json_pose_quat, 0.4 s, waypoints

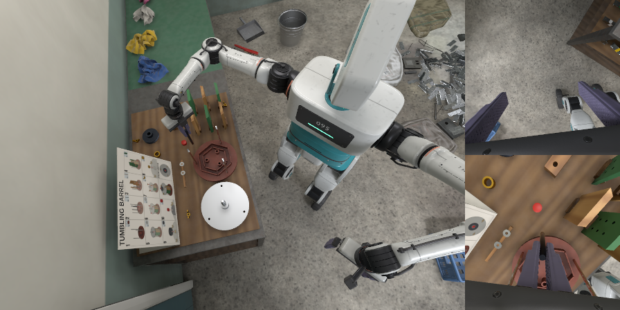R 394 -508 189, 0 -1 -100, -99 15 0, 11. L 428 311 241, 0 0 -100, 0 -100 0, 128. Base. Camera 619 81 1163, -25 -32 -91, -63 77 -10
{"right": {"position": [0.394, -0.508, 0.189], "rotation": [0.005, 0.653, -0.758, 0.005], "gripper": 0.011}, "left": {"position": [0.428, 0.311, 0.241], "rotation": [0.000, -1.000, 0.000, 0.000], "gripper": 0.128}, "base": [0.000, 0.000, 0.000]}

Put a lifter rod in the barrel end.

{"right": {"position": [0.410, -0.416, 0.187], "rotation": [0.002, 0.653, -0.757, 0.002], "gripper": 0.000}}
